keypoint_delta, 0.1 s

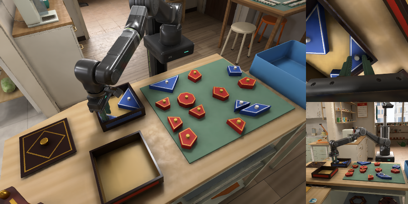R -228 560 477, 0 100 0, -19 0 -98, 26. Base. Camera 616, -4 72 69, 100 6 0

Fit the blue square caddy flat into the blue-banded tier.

R503475501500500500500500500 B500500500
